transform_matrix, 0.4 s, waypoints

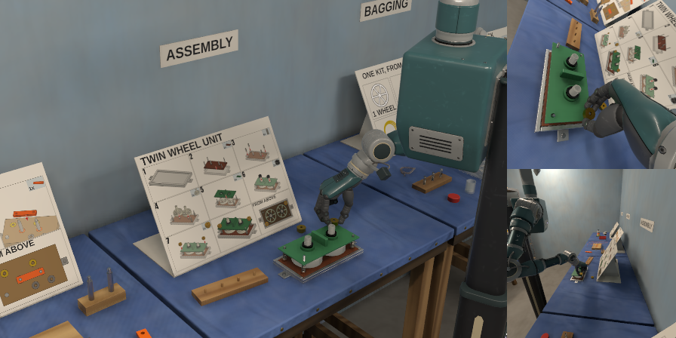R 321 -141 66, 0 1 -100, 76 65 1, 18, tips 14 30 125, 24 62 126, 6 64 125, -10 42 58, -22 41 53. Base. Camera -258 1300 980, 44 -78 -45, -87 -50 1
matrix: -0.652 0.758 0.000 0.321 0.758 0.652 0.009 -0.141 0.007 0.006 -1.000 0.066; gripper: 0.018; thumb: 0.014 0.030 0.125; index: 0.024 0.062 0.126; middle: 0.006 0.064 0.125; ring: -0.010 0.042 0.058; little: -0.022 0.041 0.053
base: 0.000 0.000 0.000

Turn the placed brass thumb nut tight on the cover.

matrix: -0.069 0.998 0.003 0.320 0.998 0.069 -0.002 -0.142 -0.002 0.002 -1.000 0.066; gripper: 0.003; thumb: 0.015 0.032 0.124; index: 0.024 0.061 0.126; middle: 0.006 0.063 0.125; ring: -0.011 0.042 0.058; little: -0.021 0.041 0.053
